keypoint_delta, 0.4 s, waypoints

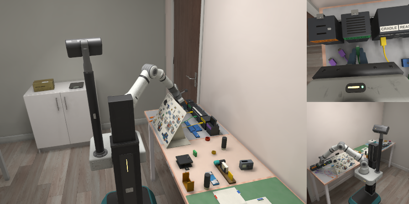R 256 847 1848, 48 87 11, 22 0 -98, 11. Base. Camera 900, -1 39 92, 100 3 0

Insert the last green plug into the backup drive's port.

R513499501502499490498499511
